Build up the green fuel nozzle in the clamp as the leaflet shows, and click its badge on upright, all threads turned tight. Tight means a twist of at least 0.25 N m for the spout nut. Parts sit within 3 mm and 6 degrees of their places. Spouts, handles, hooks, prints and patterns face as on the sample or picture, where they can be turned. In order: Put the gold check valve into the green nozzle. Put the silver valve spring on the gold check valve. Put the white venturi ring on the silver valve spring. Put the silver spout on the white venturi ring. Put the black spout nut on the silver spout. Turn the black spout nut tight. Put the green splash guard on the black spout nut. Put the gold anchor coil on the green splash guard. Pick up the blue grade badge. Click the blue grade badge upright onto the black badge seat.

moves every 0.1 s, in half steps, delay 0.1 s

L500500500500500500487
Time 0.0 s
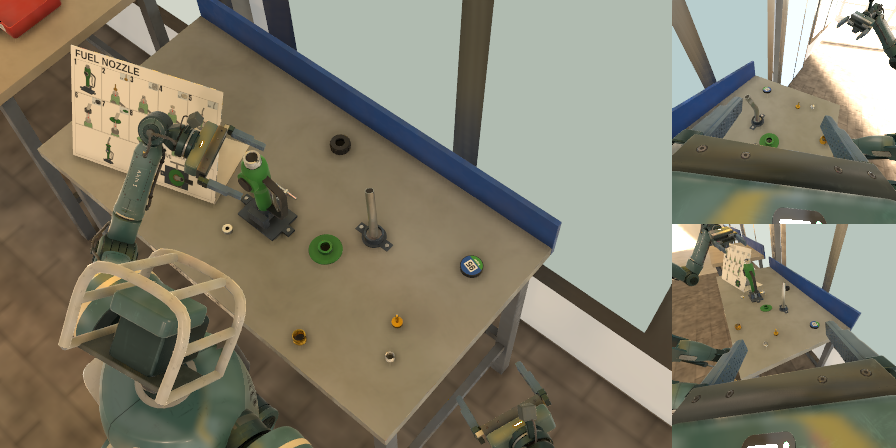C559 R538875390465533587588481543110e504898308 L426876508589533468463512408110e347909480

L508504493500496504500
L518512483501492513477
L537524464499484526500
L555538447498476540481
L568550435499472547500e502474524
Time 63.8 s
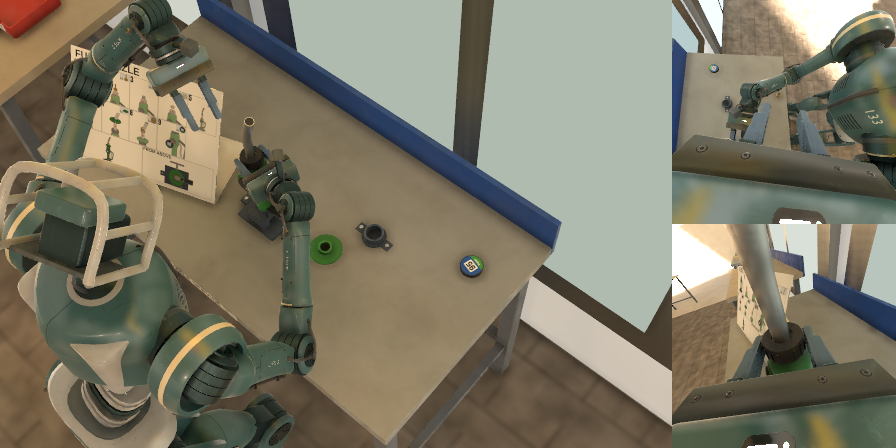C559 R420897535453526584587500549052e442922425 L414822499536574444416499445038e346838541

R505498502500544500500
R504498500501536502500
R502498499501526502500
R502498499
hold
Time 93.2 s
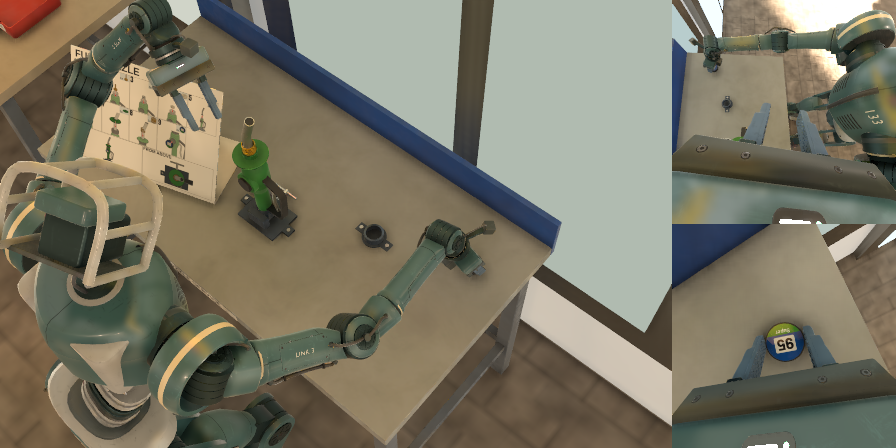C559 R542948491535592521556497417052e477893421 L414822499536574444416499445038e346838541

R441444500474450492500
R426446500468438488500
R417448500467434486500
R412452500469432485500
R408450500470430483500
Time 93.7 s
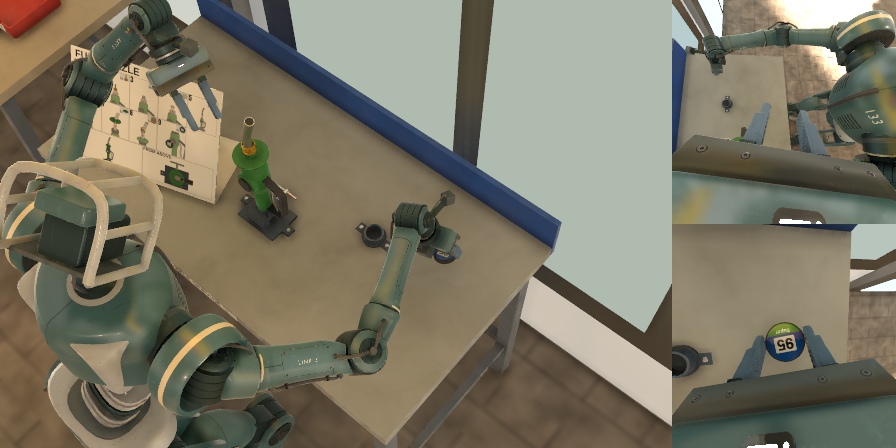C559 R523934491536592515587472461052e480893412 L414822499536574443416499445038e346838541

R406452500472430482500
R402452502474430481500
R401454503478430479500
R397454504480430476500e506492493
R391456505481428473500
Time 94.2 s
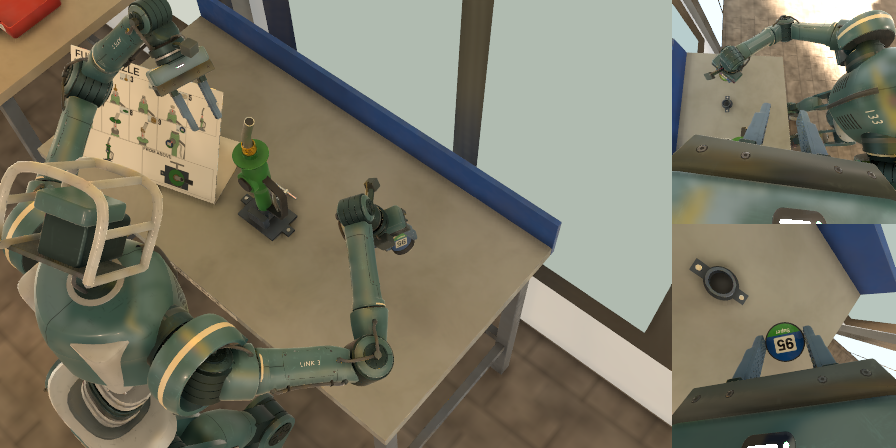C559 R498922492543588520584452525052e483890408 L414822499536574443416499445038e346838541

R388456509483428472500e511470510
R388460509484430470500e513460518
R387462511486432469500e509452531
R379464514487432466500e503448547
R378466517488434464500e500428564
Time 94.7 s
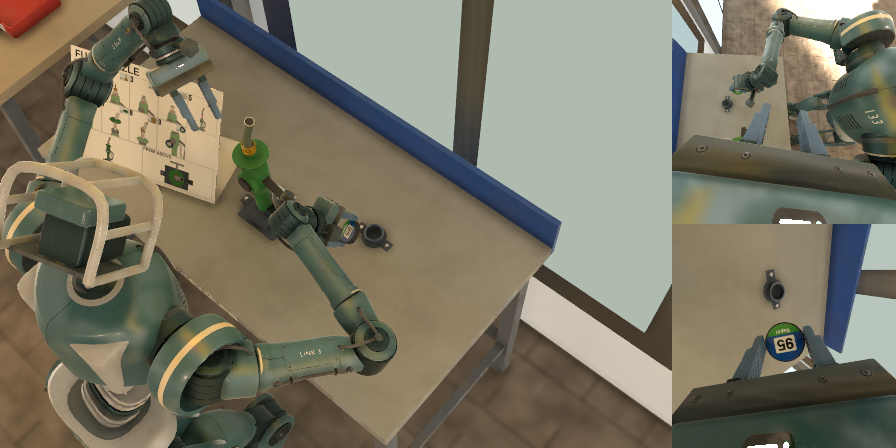C559 R468911494549578538536442573052e485880414 L414822499536574444416499445038e346838541

R379470519489436461500e489418579
R377472524489438457500e475400597
R380476530490442454500e449386612
R384478534489446450500e420376619
R390484538484450446500e392386616
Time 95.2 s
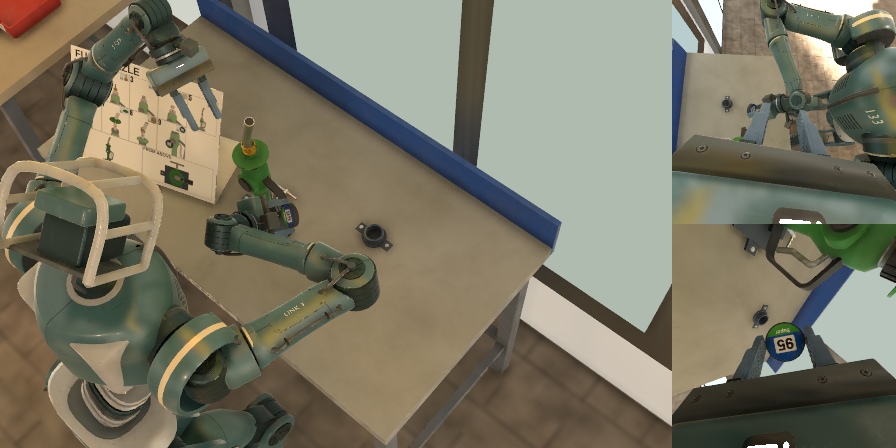C559 R436904501551562559469449580052e475853440 L414822499536574444416499445038e346838541

R396488547483456442500e370412606
R405492553482462440500
R414496558479468439500
R434498554482478449500
R455500542486486463500e426504531
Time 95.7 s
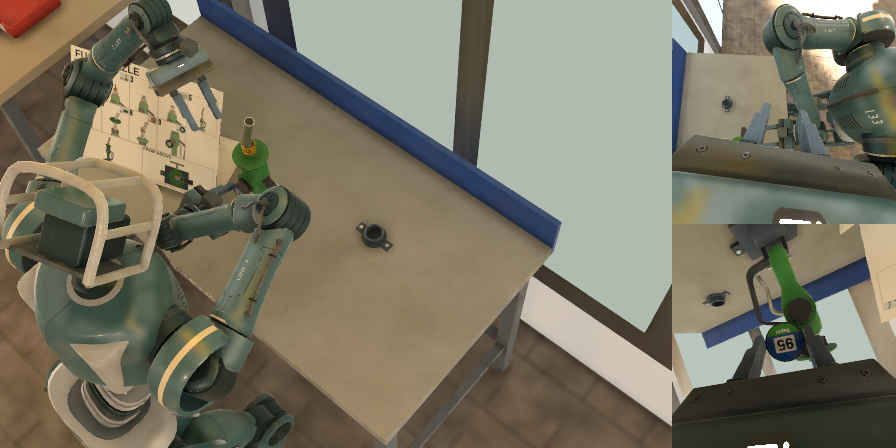C559 R413902515560544567429491569052e442840462 L414822499536574444416499445038e346838541

R476500524493492479500e465512516
R491500509497496493500e494512505
Re498502501
R500500500500500500500
hold
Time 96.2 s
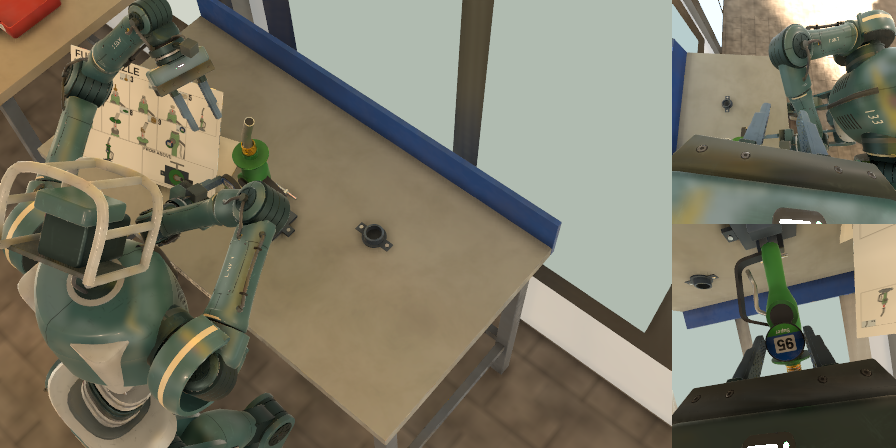C559 R410902518561541568426501567052e437841464 L414822499536574444416499445038e346838541

hold
R503510501
R504520505
R508534507
R511542510
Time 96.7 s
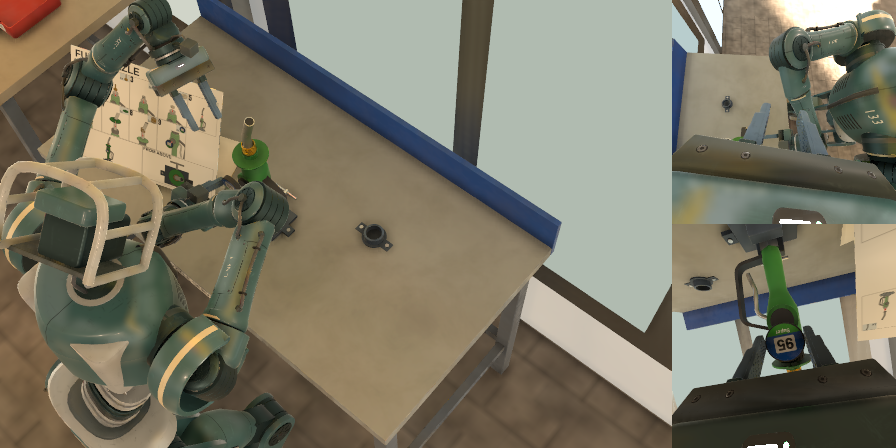C559 R411906519562541568426501567052e437843465 L414822499536574444416499445038e346838541

R512538512
R513526514
R512514512
R512506512
R510500513
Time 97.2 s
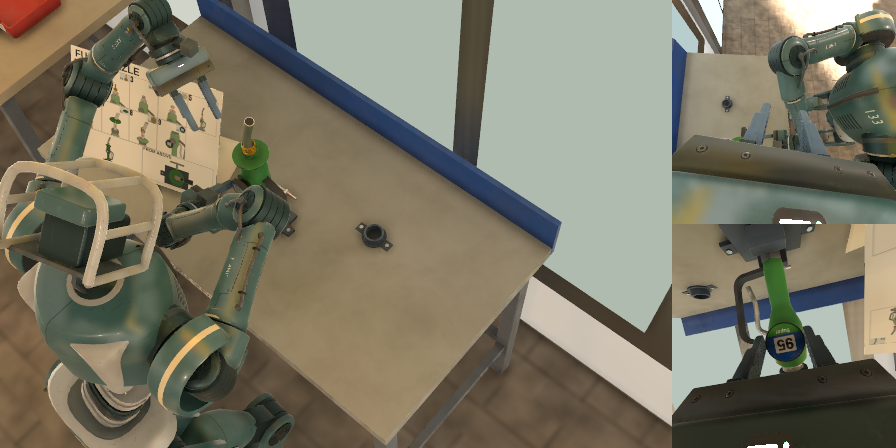C559 R414913522562541568426501567052e437847465 L414822499536574444416499445038e346838541

R511500515
R514500516
R516500517
R519500522
R521500523
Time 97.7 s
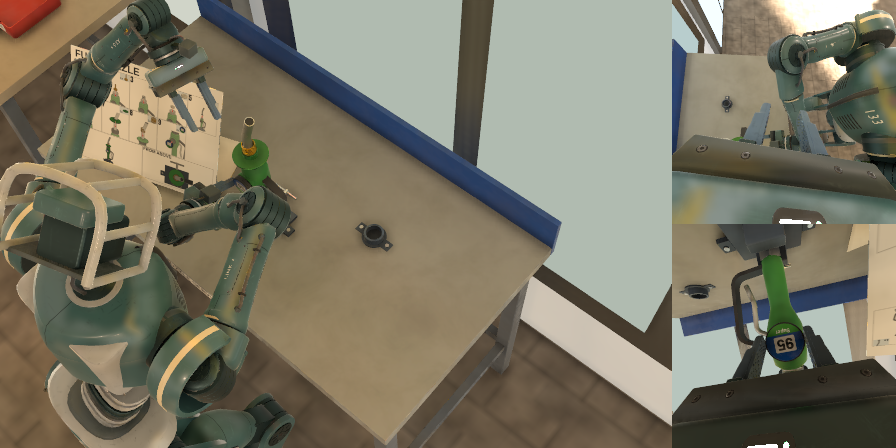C559 R415912523561541567426501567052e438846465 L413822498536574444416499445038e346838541

hold
hold
R514500518
R509500511
R504500505
R499500498
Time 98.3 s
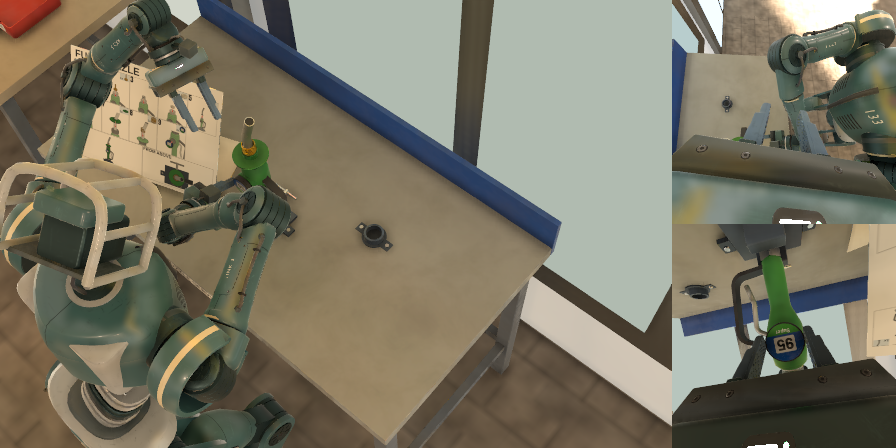C559 R415912523561541567426501567052e438846465 L413822499536574444416499445038e346838541

R496500495
R496500495
R496500495
hold
hold
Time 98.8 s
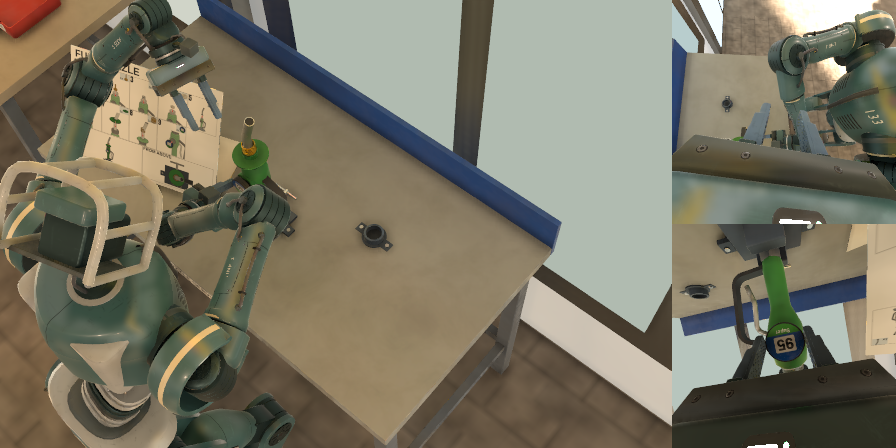C559 R414913523561541568426501567052e437846465 L414822499536574444416499445038e346838541

hold
R497500497e506508499
R496500495e504508500
Re500502500
R503500503
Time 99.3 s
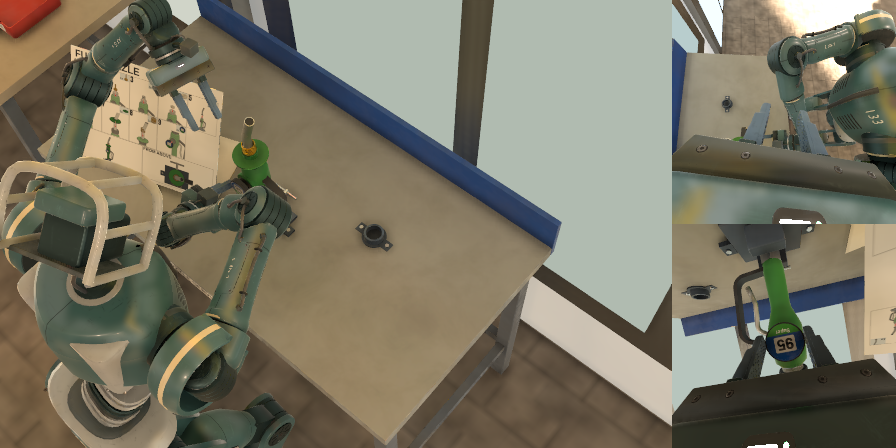C559 R413913522561541568426501567052e438847465 L414822499536574444416499445038e346838541

R506500508
R509498511
R512500512
R514500516
R517500519
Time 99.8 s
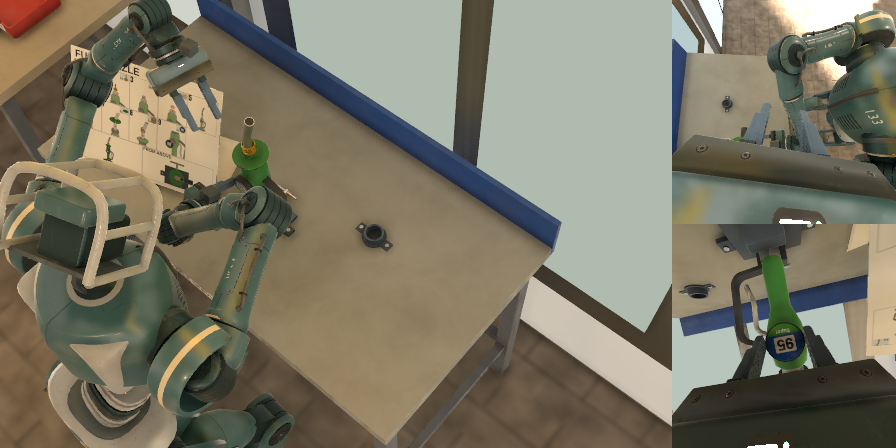C559 R415912523561541567426501567052e438847465 L413822498536574444416499445038e346838541

R521500523
R523500527
R526500530
hold
hold
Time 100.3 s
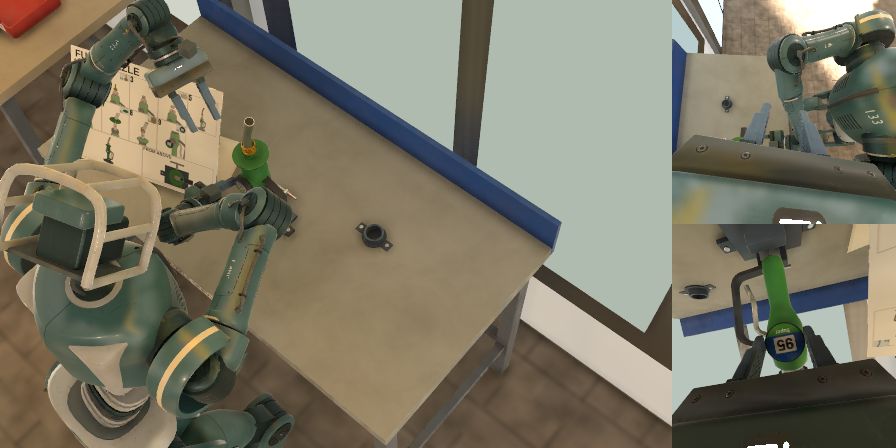C559 R415912524561542567426501567053e439847465 L413822498536574444416499445038e346838541

hold
hold
R518500520
R514500516
R507500510
R502500504
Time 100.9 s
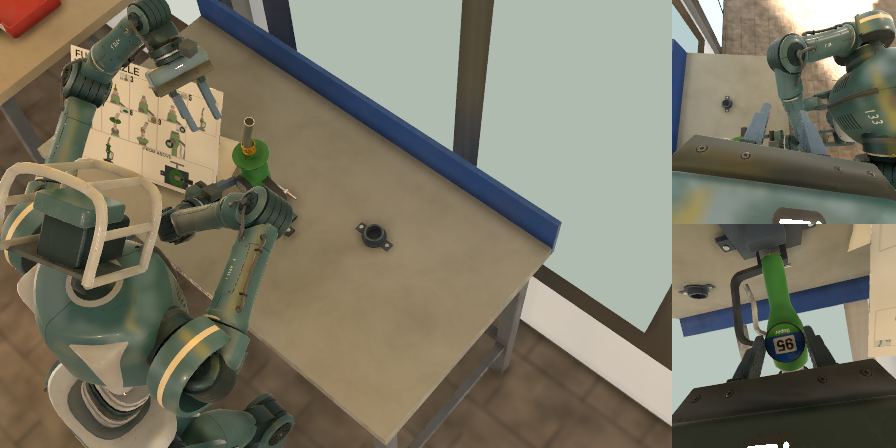C559 R416912524561542567426501567052e438847465 L413822499536574444416499445038e346838541

R501500502
R498500501
R497500499
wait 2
R497500499500500500517
hold
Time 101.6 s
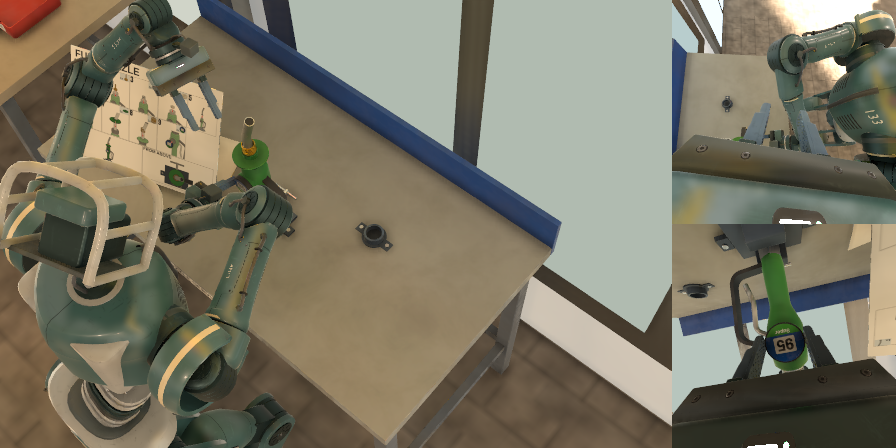C559 R415913524561541567426501567058e438847465 L414822499536574444416499445038e346838541

hold
hold
R498500496
R491496489
R481490478
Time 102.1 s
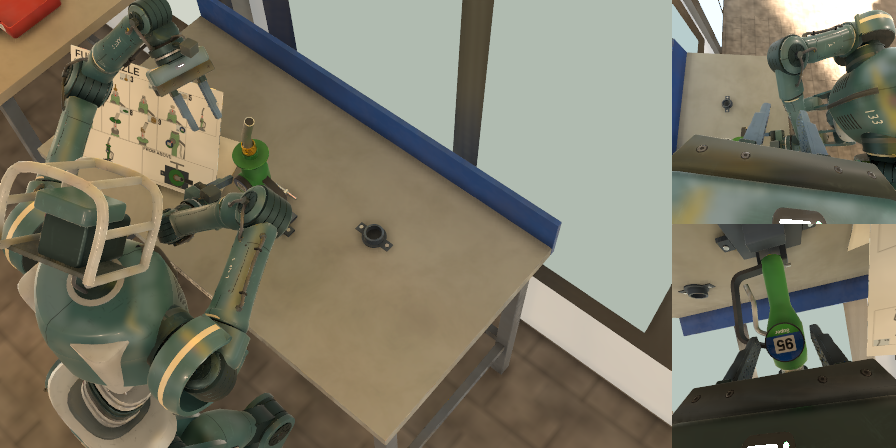C559 R414912523561541567426501567069e438847465 L414822499536574444416499445038e346838541

R472482467
R469472461
R473456459
R483452466
R489462476
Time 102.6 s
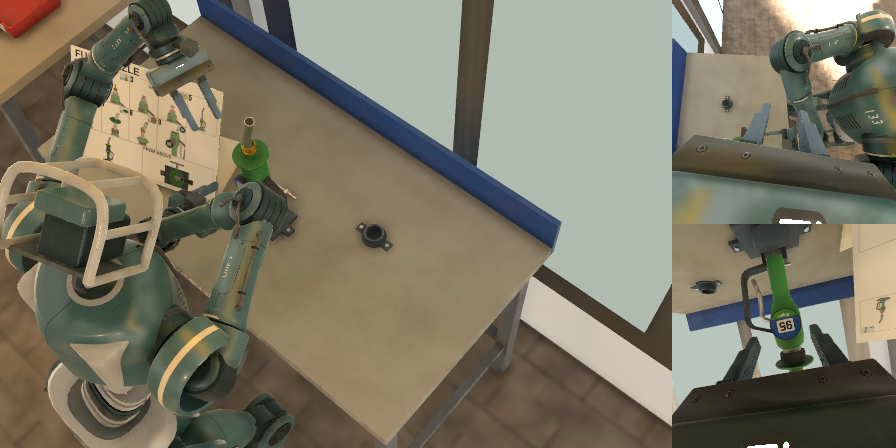C559 R408904514561541568426501567069e436842465 L414822499536574444416499445038e346838541

R495478489
R498490496
hold
hold
hold
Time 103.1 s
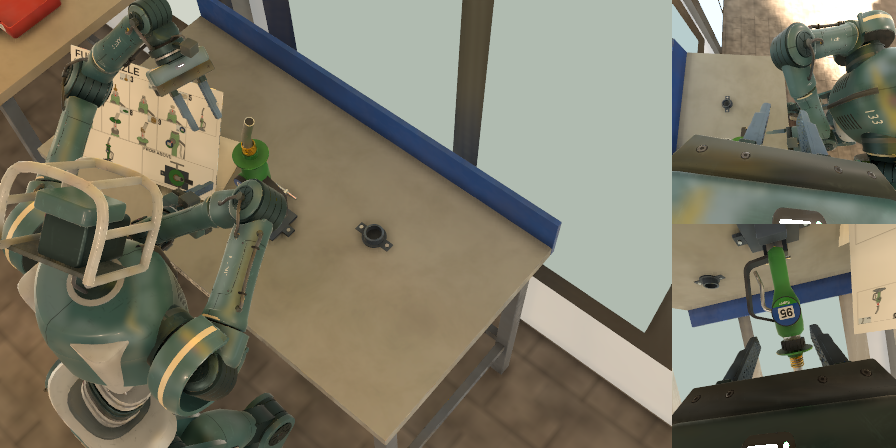C559 R407901512561541567426501567069e436840464 L414822499536574444416499445038e346838541

hold
hold
hold
hold
hold
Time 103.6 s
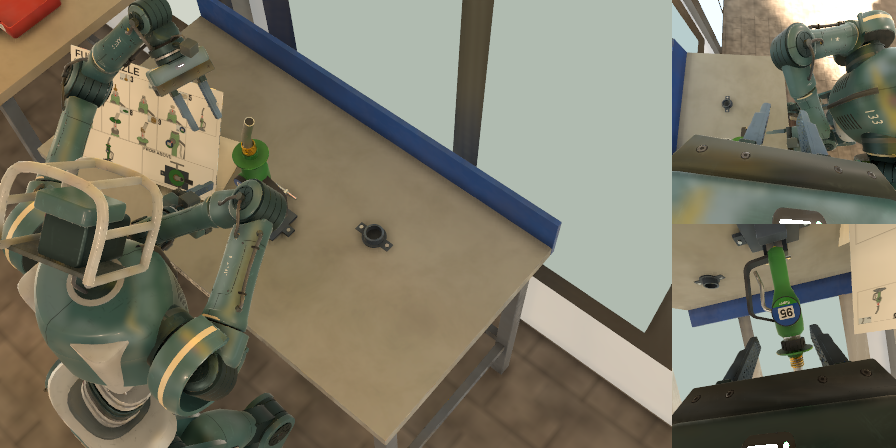C559 R407901512562541567426501567069e436840464 L414822499536574444416499445038e346838541

done
